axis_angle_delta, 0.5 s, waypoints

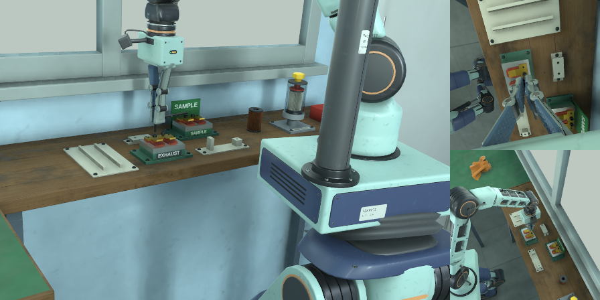R 422 262 96, 0 0 -100, 95 30 0, 4. Camera -705 610 454, 85 -40 -35, -39 -92 8

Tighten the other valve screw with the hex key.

position: 0.3 0.1 0.8; rotation: -0.01 0.00 1.00 63.9; gripper: 0.0
